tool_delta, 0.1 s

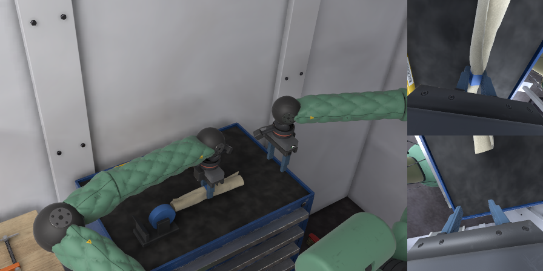R 286 1029 1162, 0 100 0, -52 0 85, 60. L 58 1095 1080, 0 100 0, 52 0 -86, 23. Base. Camera 1148, 3 62 78, 100 -4 0

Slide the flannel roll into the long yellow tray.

R500500500500500500499 L499455482500500499490 B500500500
